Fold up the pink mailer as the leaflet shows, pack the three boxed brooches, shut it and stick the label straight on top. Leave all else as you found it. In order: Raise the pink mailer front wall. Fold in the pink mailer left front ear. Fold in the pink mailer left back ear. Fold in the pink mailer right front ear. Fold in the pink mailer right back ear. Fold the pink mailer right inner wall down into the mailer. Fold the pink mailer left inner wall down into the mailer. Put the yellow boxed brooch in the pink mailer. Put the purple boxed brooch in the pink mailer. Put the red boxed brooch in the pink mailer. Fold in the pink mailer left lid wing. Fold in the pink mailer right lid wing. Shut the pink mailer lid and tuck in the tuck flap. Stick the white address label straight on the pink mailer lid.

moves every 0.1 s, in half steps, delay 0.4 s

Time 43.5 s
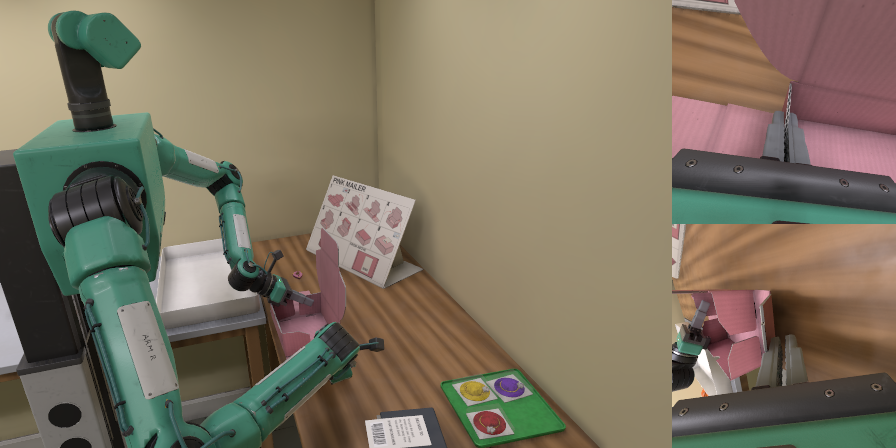C522 R488683493492570571530570435006e437640379 L473692574583553518527490404002e403615640

R482490556468512472500
R484500551464514465500 L497508503503500501500
R486506548462518459500
R486512544463522455500
R489520539467522454500
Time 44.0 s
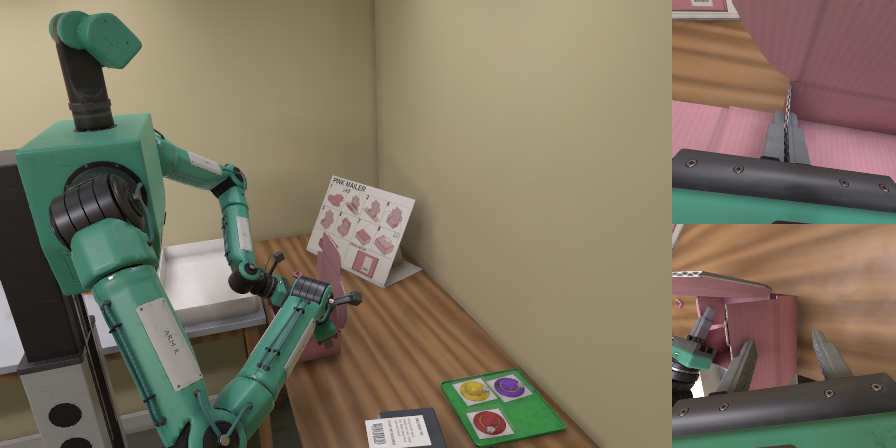C522 R483675509508582556537550422062e443645391 L474692573581554523527499404002e406617638

R490530530472520458500
R493540517482514470500
R494542506492508481474e488510516
R496530499
hold
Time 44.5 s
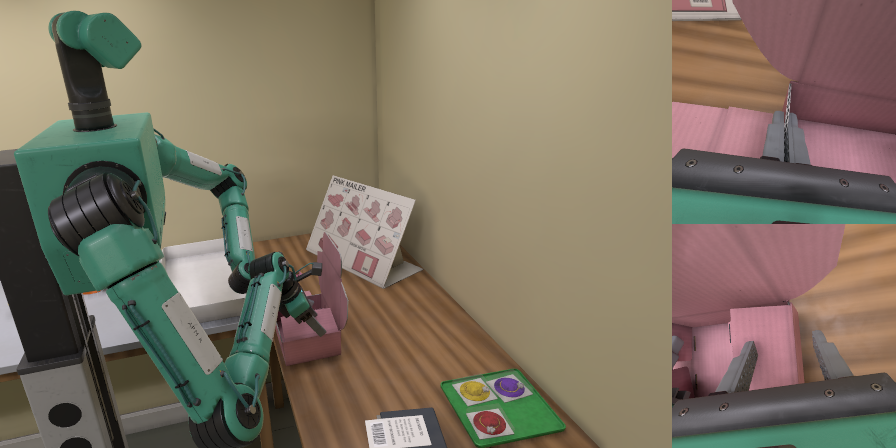C522 R480678521549584522531507405062e445655417 L474692573581554522527499404002e406617638

hold
R496508501
R496524501
R497540503
R497552503
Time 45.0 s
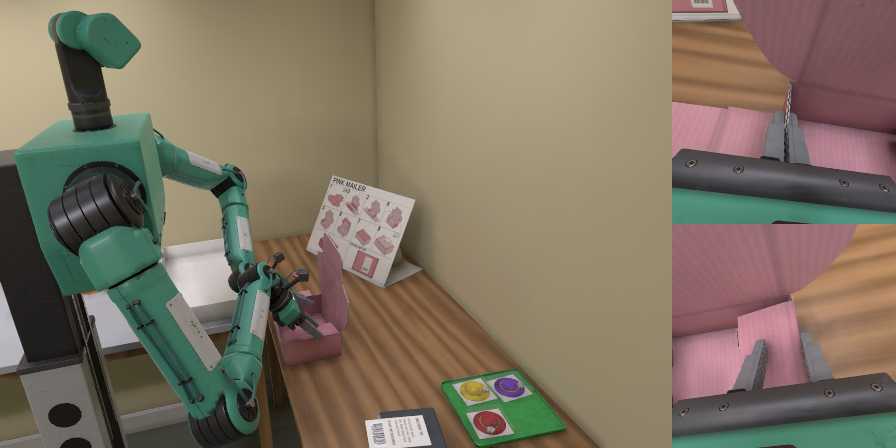C522 R480684522560578514525498403038e443658423 L474692573581554523527500404002e407617638

R498552501
R500538492501498502497
R502522485501500502470
R504510484
hold
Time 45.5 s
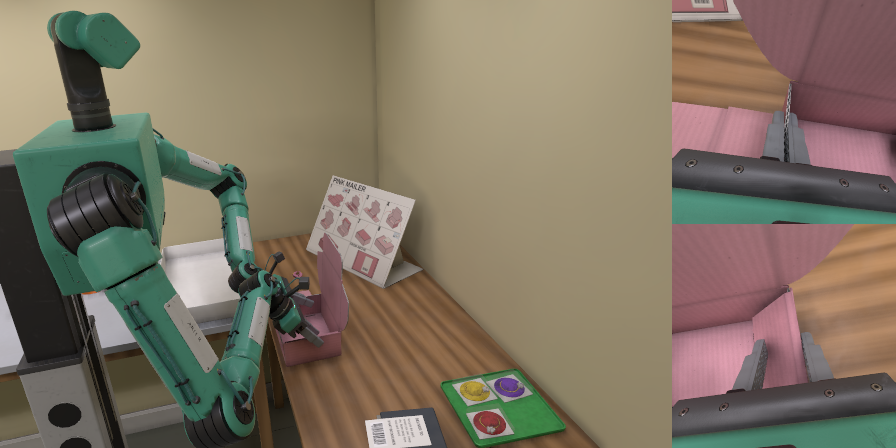C522 R480691522560578514525498403038e441658423 L473692573581554523527500404002e407617637

L498508501
hold
hold
hold
hold
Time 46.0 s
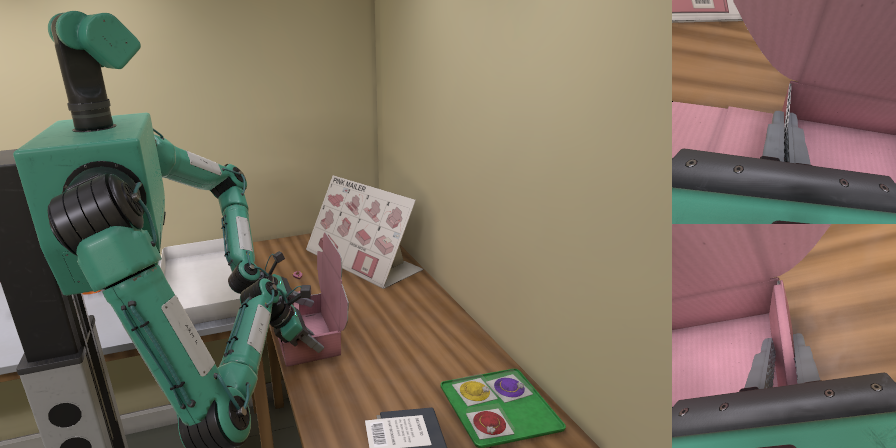C522 R480694521560578517526501403021e440658419 L473692574581554523527500404002e406617638

hold
R499502496
R499498496
R501494496
R501492496
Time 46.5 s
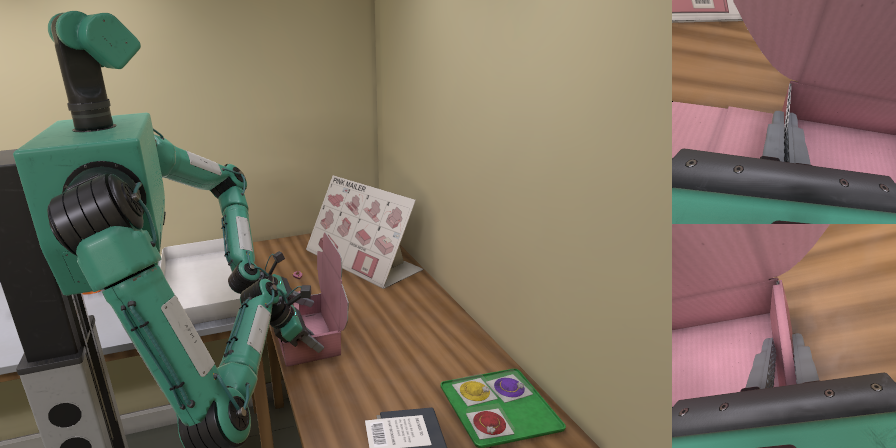C522 R480694520560578517526501403020e439658419 L473692574581554523527500404002e406617638

R499494498
R499496498
hold
hold
hold
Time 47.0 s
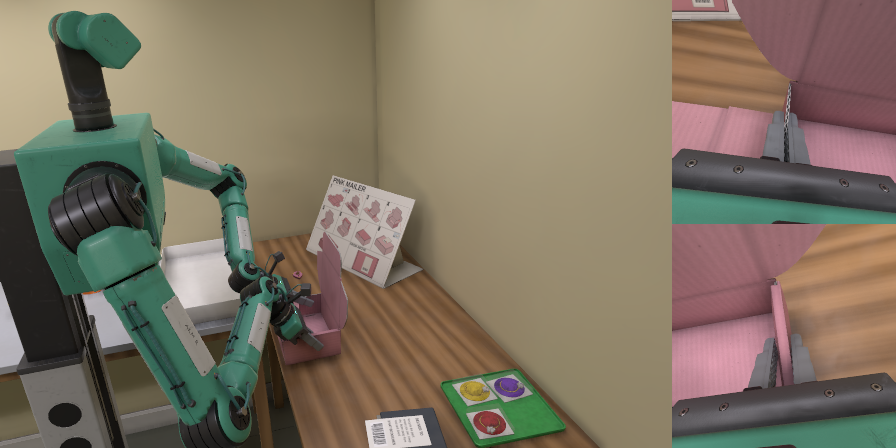C522 R480693520560579516525500403016e440658419 L473692574581554523527499404002e406617638

hold
R499502498497500499500e509496503
R501506496496500499500e508496504
R501518496e501500502
R501532496
R501536496
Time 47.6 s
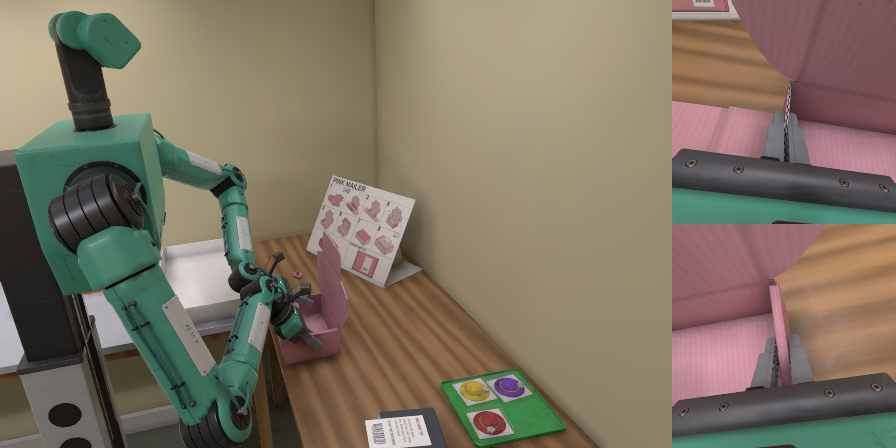C522 R480692520560579515525499403013e440658419 L473692574581554523527499404002e406617638

R501544496494502500500
R501550496
R499548498492502502496
R500536500
R500530500496500499500
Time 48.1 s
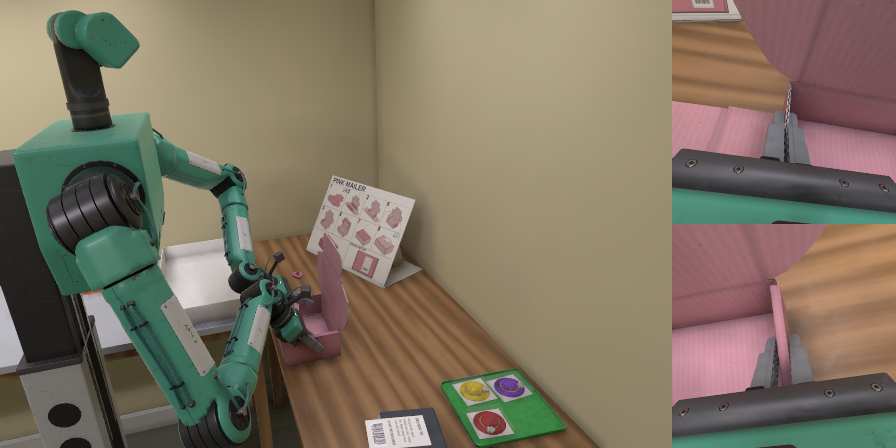C522 R480694519560578516526500403014e440658419 L473692573581554523527501404002e407617637

R500526500497500497497
hold
hold
hold
hold
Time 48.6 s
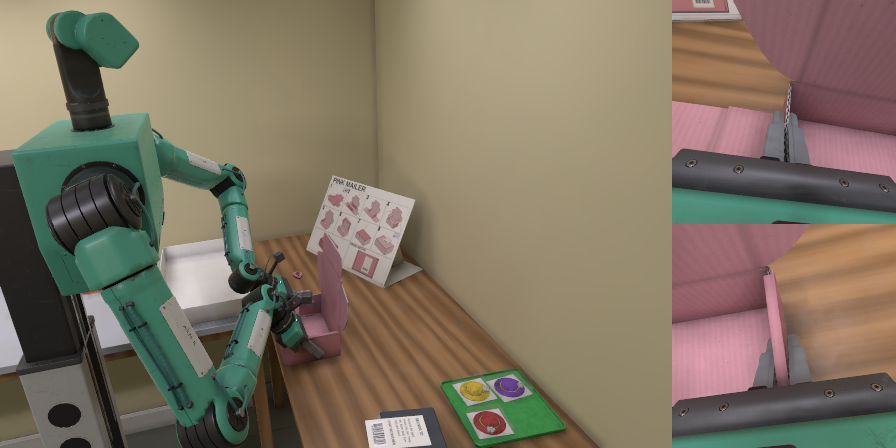C522 R480698519559580515525499403010e439658419 L473692573581554523527500404002e407617637

R503526501497502497504 L498508501500500500532
hold
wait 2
R504522501 L494504502499502504500e504494501
L488500495498506515500e509480508
L487496485496512528500e512466513
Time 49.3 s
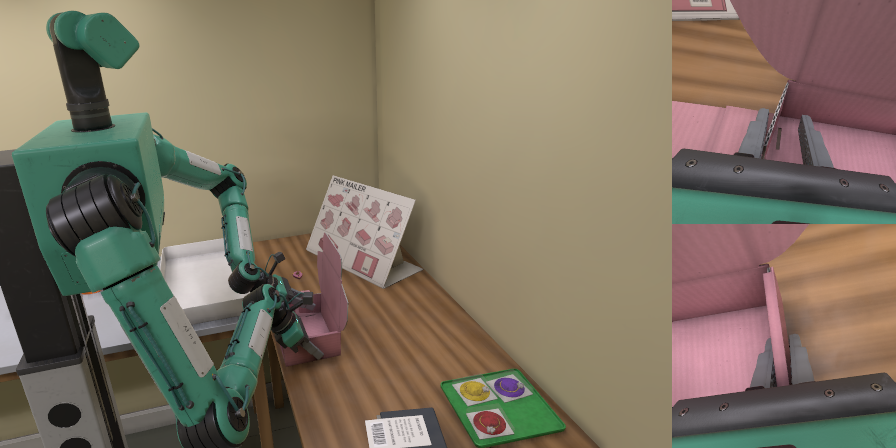C522 R480699519557581514526499403014e439658419 L474692573581554522527500404034e407617637

L487496477492518542500e519450515
L488498468491520547500e532448509
L490498461493516544500e542460495
R504522501500502492487 L499498454495516531500e544474486
L515500454496524514500e540482481
